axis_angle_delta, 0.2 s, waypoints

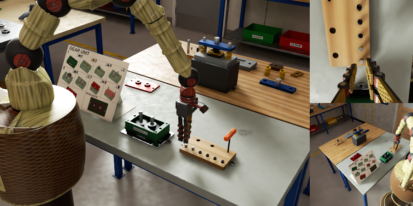R 491 -382 75, 0 0 -100, -100 -8 0, 22. Base. Camera -575 -1124 981, 66 56 -50, 65 -76 0

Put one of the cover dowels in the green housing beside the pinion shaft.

position: 0.1 -0.5 -1.0; rotation: -0.93 -0.36 0.04 0.6
base: 0.0 0.0 0.0
